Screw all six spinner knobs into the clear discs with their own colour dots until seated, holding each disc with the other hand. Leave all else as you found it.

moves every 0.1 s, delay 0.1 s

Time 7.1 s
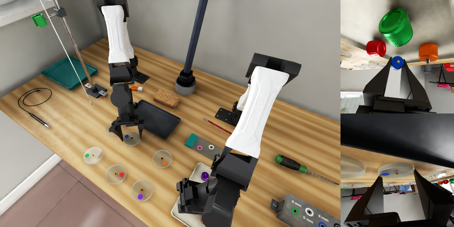C550 R461654345511575435599499516068 L509651286441581500504503400024

R499505503502500501500 L474467540472510502500
R499495506 L468477545471509504500
R498482509502500500500 L465480547471508507500
R498461513503495499500 L464479546472507510500
R501443512504489497467 L462477547474506514500
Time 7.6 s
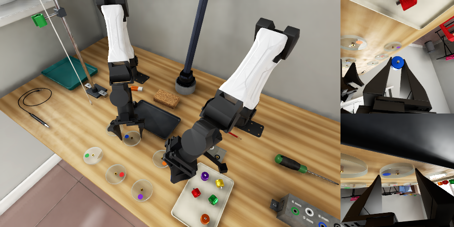C550 R460651347512577437599498516075 L496638303435572476491462408024

R500436509506482494500 L460476548476505517500
R498437507508477491500 L460476549478504520500
R496441507507474488500 L462476548481504523500
R496443506506473485500 L465476547484503525500
R498447507503475483500 L465474547488503527500
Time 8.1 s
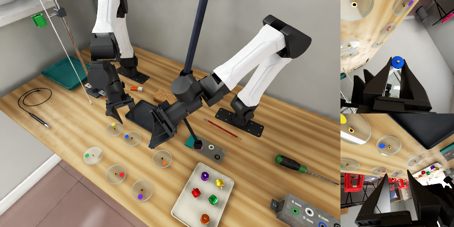C550 R460626351538579452588485545042 L479628324417541463500432427024

R499451507501478481500 L466474546491503528500
R499457506499483482500 L468477543495503526500
R498464503497487484500 L474483538498502523500
R498474501497491489500 L480487529499502518500
R498483500498495492500 L487490520500501513500
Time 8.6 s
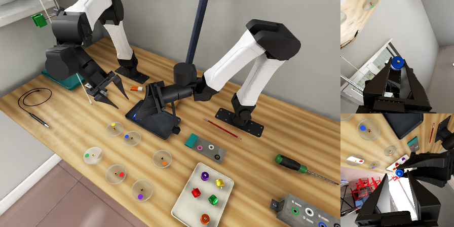C550 R459607353568566467566466567042 L465619342407504464523429433024

R499491500 L493494511
R499496500500499498500 L497496505500500504500
R499499499
hold
hold
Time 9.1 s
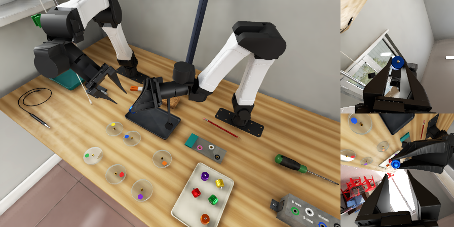C550 R459604353572562469562463570042 L463618345407497464528432433024

hold
R501503498499501499500
R504507497498501497500
R507513496498502496500
R511516496497502495500
R514516496497502496500
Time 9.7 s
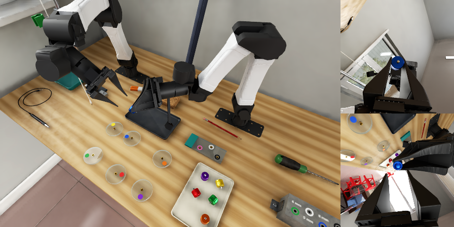C550 R461607352573559467562463569042 L463618345407497464528432433024

R516515496498501497500
R515513496
R513510496
R510506497500500499500
R507502499
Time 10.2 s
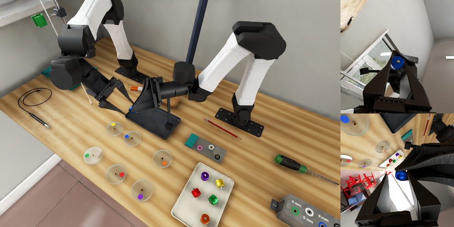C550 R466613349575556464561462569042 L463618345407497464528432433024

hold
R502500500
hold
R501500500500500500475
hold
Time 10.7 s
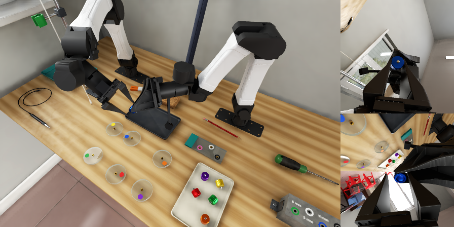C550 R467614349575556464561461569040 L463618345407497464528432433024

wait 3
R498502497499501502492
hold
hold
L499497501500500502524
hold
hold
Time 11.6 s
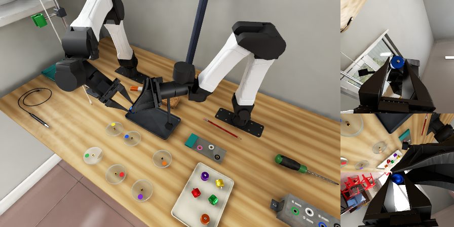C550 R468613350576555466561460569024 L463618345407496464529432433048

hold
R496499498 L501501500
R492495500 L506505499
R489491503 L511510498500501500500
R484488504 L515515496
R485489504 L513516496500500496460
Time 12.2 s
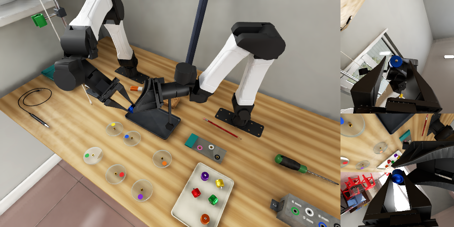C550 R465612351575556465561461568024 L465619345407496465529432433048

R491491503 L508515499500499491460
L504515503499498484467
L503519506498496477500
R500503499499497504500 L503522511496496472500
R499512497498493512500 L503523513494497469500
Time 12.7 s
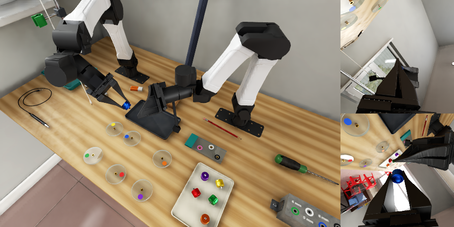C550 R463610352575557465562461569024 L468627345409515462515426435000

R498527496498486523500 L504523512492497468500
R499541496498478534500 L504522511490497468500
R499550495499470541500 L504523511489498468500
R497552493499465543500 L505524511488499468500
R495552492500462542500 L503526510486500468500
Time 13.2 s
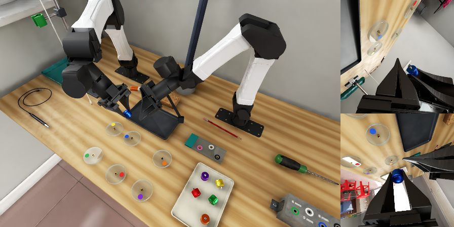C550 R462625350552583481550488586024 L469637350426549454480419446000

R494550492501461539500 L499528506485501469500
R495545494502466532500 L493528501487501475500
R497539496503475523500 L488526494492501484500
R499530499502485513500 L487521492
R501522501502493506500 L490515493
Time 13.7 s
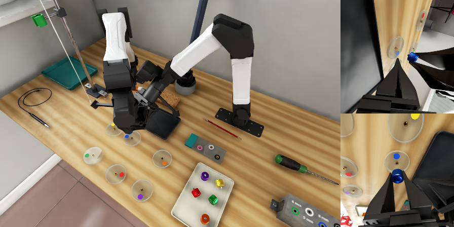C550 R459645347511599498507501600024 L467648351446564444450423460000

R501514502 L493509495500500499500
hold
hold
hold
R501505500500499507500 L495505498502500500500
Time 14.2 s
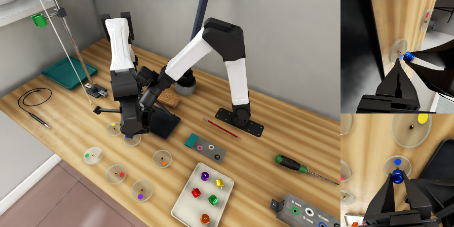C550 R460648347508600499503500600024 L466651349448564444449424460000

R501505499500499513500 L494510496503500499500
R501504499500500515500 L495514496
R501501498500500512500 L497515498502501499500
R500499497499500507500 L498512500
L500510500
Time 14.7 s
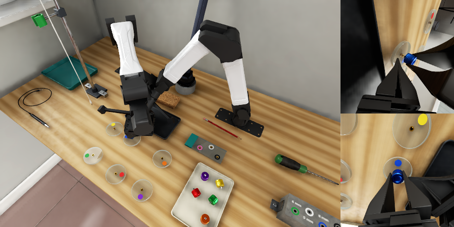C550 R460650347492600500503501600024 L464655348448566446448425458000

L503512500501500498500
R501500500500500501500 L506515501502501496500
L509520501503501494500
L511526503505502492500
L514532505507502491500
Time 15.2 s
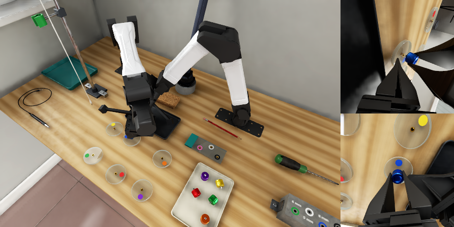C550 R460650347491600499503501600024 L464656349447566447449425458000

R500500499 L516538507508503489500
L517539507
hold
hold
R500499500
R500499501499500500500
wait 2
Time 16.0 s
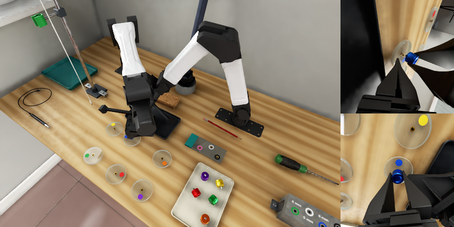C550 R460650347491600499503502600024 L463656349446565447450424458000

R500500500
R500502500
R501502500
R500501501
R501501501500500501500
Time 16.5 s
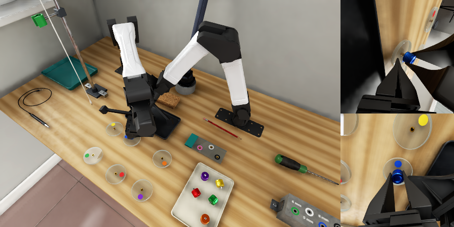C550 R460651347491600499502502600024 L463656349446565447450424458000

R499502501
R500503501501500500500
R501504502502500500500
R502505502
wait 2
R500504501501525499500
R500504501501549499500
R502503501502566498500
R503503502502570498500
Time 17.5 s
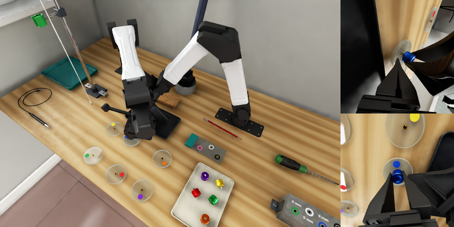C550 R459652348492600503537500593024 L463656349446565447450424458000

R504503501502572498500
R504503501501572498500
R505503500501573498500
R506503499502573498500
R506503498502572497500
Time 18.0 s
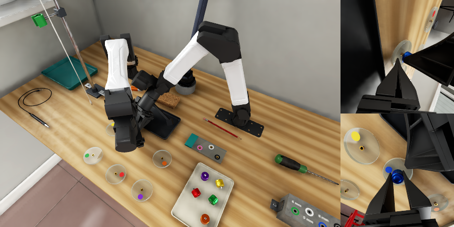C550 R460651349502600508599497511024 L463656349446565447450424458000

R505503497502572497500
R505504497502572497500
R504504497502569498500 L517536507
R502504497501549498500 L509521504504502493500
L503505502501500498500
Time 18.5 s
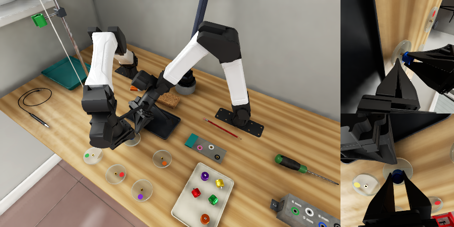C550 R462651348513599503558495419024 L463656349446565447450424458000

L507496506500500499500
R501503499 L516489510500500499500
R500493499 L527482512501503499500
R500479499497497500500 L534477510501505501540
R504461497485481497500 L539479501502506502540
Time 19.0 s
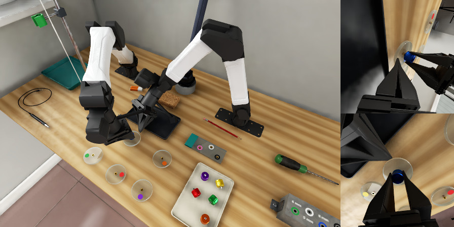C550 R462650348514599502548495412024 L469652351446565447448425460000

R506446495471465494500 L541484492505506503540
R508439496461452495500 L537487489518500509540
R509439498457446498500 L530486486532492517529
R508444498455446503500 L516483487543483523500
R507448498453447507500 L505483490548479525500
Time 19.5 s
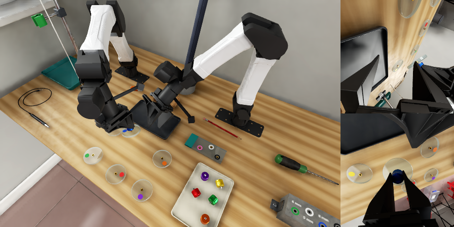C550 R464631347525593473582465454024 L483645348438567460457428446075

R507449499451449511500 L499485491551478524500
R507450499449451515500 L499487491553478522500
R508454500447454519500 L498485490555479521500
R508461501446457521500 L496483490556480520500
R507473503447462523500 L496482489557482518500
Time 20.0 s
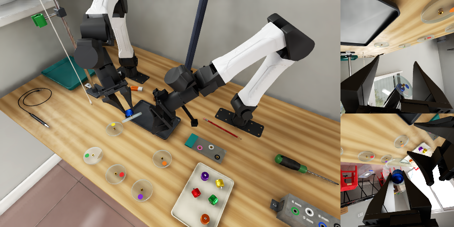C550 R466611346545567441587482546024 L482638344422561488501482402075

R506484503449466524500 L495480489558485517500
R505492504451471524500 L494480489560488515500
R506497504452474524500 L494480488561491513500
R507497504451476525500 L494479487562495510500
R506497504450478526500 L495477485562499507500
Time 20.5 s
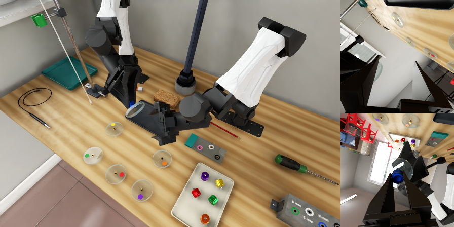C550 R468606348562534429545559567024 L479628339408536517517573434075

R504496503449481527500 L495475484561504503500
R503497504448483527500 L495474484560508499500
R503496505447485527500 L493475486557512494500
R504497505448487527500 L490479491551514490500
R504498506452490525500 L482486501535512490500
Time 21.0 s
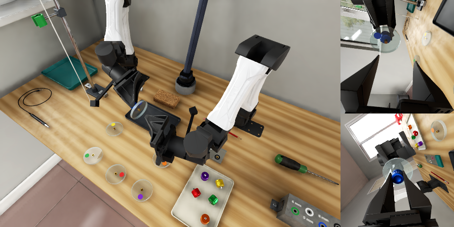C550 R470607349573508432499599511024 L476617333411507544515597516075

R503498506458492522500 L476493508520507493500
R502498506467494517500 L477497513508504496500
R502497505476496512500 L483499511
R501497504486498507500 L490500505
R501498502 L495502502
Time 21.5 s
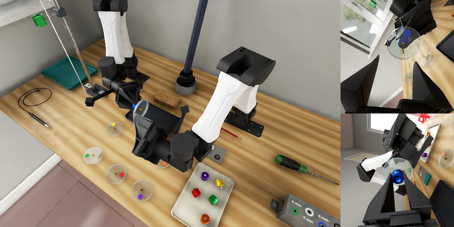C550 R471608351579495439475589461024 L468614336415502553525589537075

hold
hold
hold
L496503505500500501500
L494504510499500502500
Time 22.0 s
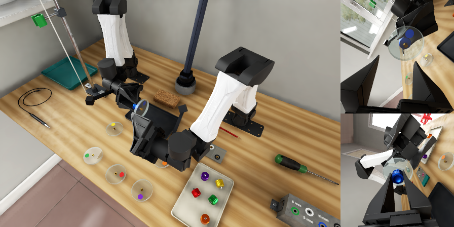C550 R471608351579495439474587459024 L467614337415502553525589537075

L496503517498500503500
L501501522498500503500
L504499522
L507495519
L506493513499499501500
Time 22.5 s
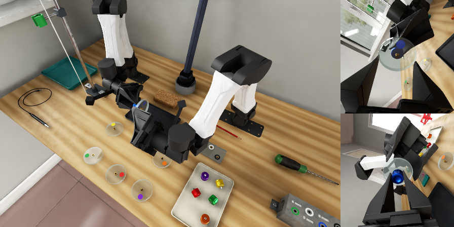C550 R471608351579495439474587459024 L467615344415500552522591536075

L505495510
hold
hold
hold
L500499502500500501487
hold
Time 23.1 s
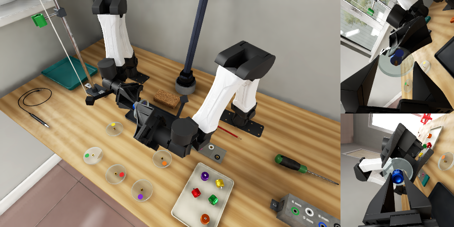C550 R471608351579495439474587459024 L468614346415500552522591535075

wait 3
L501500501500500500492
hold
hold
R499496497518500487505 L500499501479500513500
R499497495539500474500 L500498500458499526500
R497496495554500466500 L500497502443500535500
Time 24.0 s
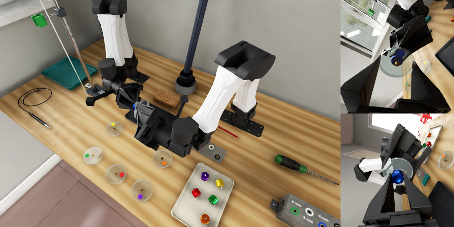C550 R471609351579497439481594471024 L468614346414500551514596524069

R498497496558500463500 L501498503438501537500
R500498497559500462500 L502501502438501537500
R501499499560500462500 L502503502438501537500
R500501500560500463500 L501504503439501537500
R500502501560500463500 L501504502439501537500
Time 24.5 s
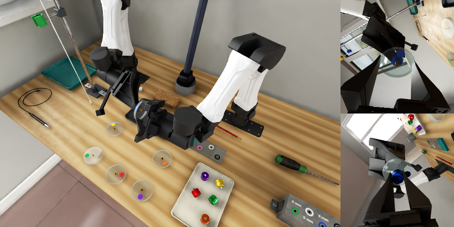C550 R471610350580506441529583548024 L469614346414500551468578446069

R500502501560499463500 L501503501438501537500
R500501501560499462500 L500503500438501537500
R500499502560499462500 L500502499438501537500
R500498503560499463500 L500501499438501537500
R500497503560498463500 L500501499438501537500
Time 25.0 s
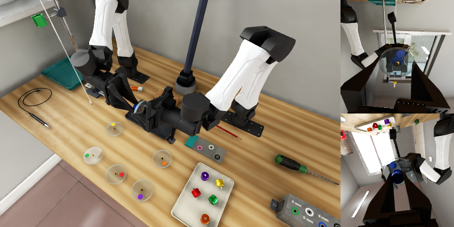C550 R471612351587510451550480584024 L469616346415500552450469419069

R500498504561498463500 L500502499438501536500
R500499505561499462500 L500503499439502536500
R501498506562499462500 L500501498439502537500
R501497504561500462500 L500500498439502538500
R501497504554500466516 L499500500446501534500
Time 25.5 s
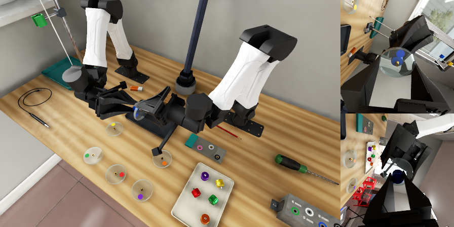C550 R472612353591501458513404525024 L469616345415502553489401487069

R499495501519502487500 L499496500480500513500
R498494498480505512500 L499493499518499489500
R500498498453507528500 L499493500545498472500
R500501499443507534500 L500493499556497465500
R500502498440507535500 L500494500560498464500
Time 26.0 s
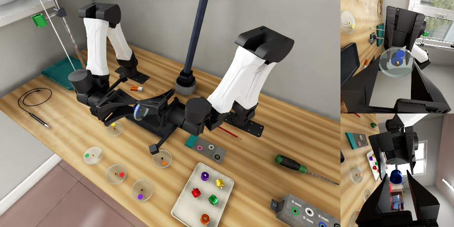C550 R472610353588499453513405527040 L469616345415503553486402484069

R500501497439507534500 L500496502561498463500
R500500497439505535500 L500497501561498463500
R499500498439503536500 L500496500561498462500
R499498498439502537500 L499496499561498462500
R499497498439501538500 L499496500561498462500
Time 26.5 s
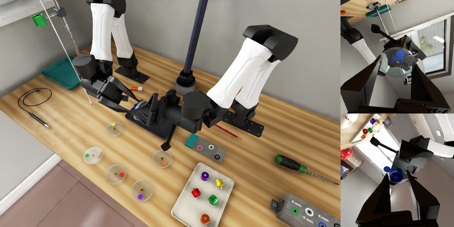C550 R472611351585498447551479583040 L469616346415502553448475418069

R500497498439501538500 L499495500562498462500
R500497499439501538500 L499494500561498463500
R500499499440501537500 L499494499561499463500
R500500500440501537500 L499494499561499463500
R500498501440501537500 L499496499561498463500
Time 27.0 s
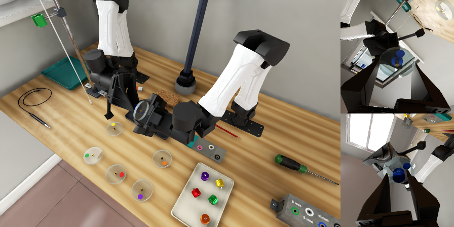C550 R472611350585498448539569561040 L469615346415502552463568436069

R500498501440501538500 L499498499562498462500
R500499502440501538500 L499498499562498462500
R500498503447501533480 L500498500555498466500
R501497502480500511500 L501496499520499488500
R501495500518499487500 L501493498481500513500
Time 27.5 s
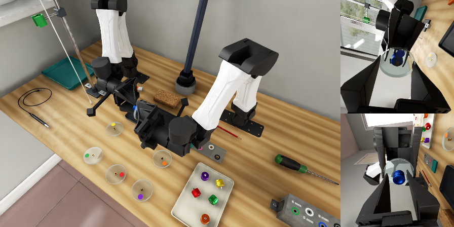C550 R471610351585498448487596475029 L468614346415503552519595525069

R499496498545499471500 L500496500453501530500
R498497498556499465500 L500497500441501538500
R501497500559498462495 L501499500437501540500
R501498500560498462500 L501502500437501539500
R501499501561498461500 L501503499437501539500
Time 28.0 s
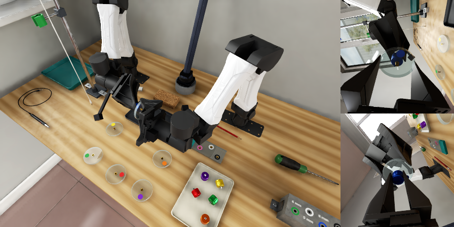C550 R471611350585498447529585544024 L469614347415501552475587457069

R501499501562498462500 L501504499437501539500
R501498501561499462500 L500504498437501539500
R501497501561499461500 L500503498438501538500
R501496502561499461500 L500503498438501537500
R501495502561498461500 L500503499438501538500
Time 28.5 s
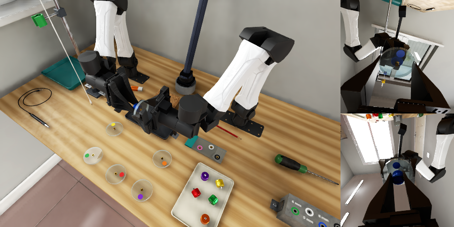C550 R472612351585499447552490585024 L469615346415501553447492415069

R501495501560498462500 L500503498438501538500
R500496501560499462500 L499504499438501537500
R500497502561499462500 L499504499439502537500
R500497502562499461500 L499502500439502537500
R500497501562499461500 L499500499439502538500
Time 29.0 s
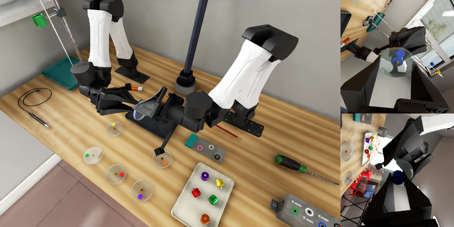C550 R472612353585499448523411540024 L469616345415502553473412460069

R500497500556500465516 L500499499445501534500
R498497500521500487500 L499497501479500514500
R497497499481501511500 L499494502517500490500
R499499499453501529500 L500494500545499473500
R500500499441502536500 L501494501556498466500
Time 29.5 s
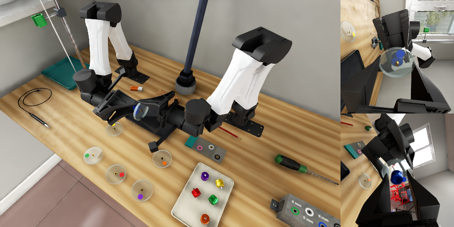C550 R472610353585498448497400498040 L468616345415503553497400501069

R500501499438502539500 L501494503560499464500
R498502498437502539500 L501495503561499463500
R499502498438501539500 L500497501561499462500
R499502498438501539500 L500497501561498462500
R499500498438501539500 L499497500562498462500
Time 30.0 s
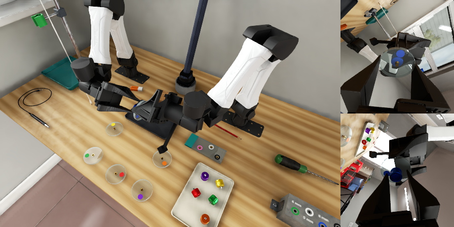C550 R472611352585498447545451575040 L469616346415503553452454426069

R499498497437502539500 L500496501562498462500
R500496497437502539500 L500495500562498462500
R500496498437502539500 L500494500561499463500
R499498499437501539500 L499493499561499463500
R499499500438501539500 L499494499561499462500
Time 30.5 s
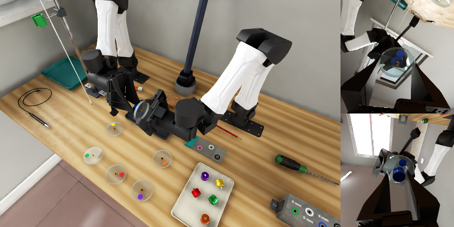C550 R472611351585498447545556570040 L469615346415502553459559431069

R500498501438502539500 L499496499561498462500
R501497501438502539500 L499497499561498462500
R501498502438501539500 L498498499561498462500
R500499502442501537500 L498498499558498464500
R502500503459500526500 L499499498541498475500
